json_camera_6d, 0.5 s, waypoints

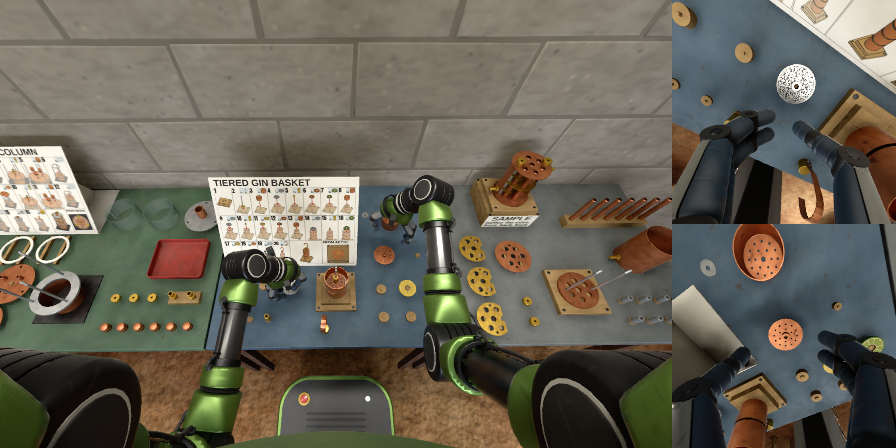R 165 26 918, 1 55 84, 91 34 -23, 74, tips 0 -46 146, 12 45 147, -12 45 147. L -136 186 860, -2 53 85, 90 -36 25, 19, tips 0 18 146, 12 -18 147, -12 -18 147. Base. Head 0 58. Camera 912, 0 -53 -85
{"right": {"position": [0.165, 0.026, 0.918], "rotation": [0.413, -0.765, 0.495, 0.911, 0.341, -0.233], "gripper": 0.074, "thumb": [0.000, -0.046, 0.146], "index": [0.012, 0.045, 0.147], "middle": [-0.012, 0.045, 0.147]}, "left": {"position": [-0.136, 0.186, 0.860], "rotation": [-0.435, -0.767, 0.471, 0.900, -0.359, 0.247], "gripper": 0.019, "thumb": [0.000, 0.018, 0.146], "index": [0.012, -0.018, 0.147], "middle": [-0.012, -0.018, 0.147]}, "base": [0.000, 0.000, 0.000], "head": [-0.001, 1.013]}

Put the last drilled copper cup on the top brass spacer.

{"right": {"position": [0.194, -0.031, 1.015], "rotation": [0.412, -0.773, 0.481, 0.911, 0.345, -0.225], "gripper": 0.074, "thumb": [0.000, -0.046, 0.145], "index": [0.012, 0.045, 0.147], "middle": [-0.012, 0.045, 0.147]}, "left": {"position": [-0.136, 0.186, 0.860], "rotation": [-0.435, -0.767, 0.471, 0.900, -0.359, 0.247], "gripper": 0.019, "thumb": [0.000, 0.019, 0.146], "index": [0.012, -0.018, 0.147], "middle": [-0.012, -0.018, 0.147]}, "base": [0.000, 0.000, 0.000], "head": [-0.001, 1.013]}
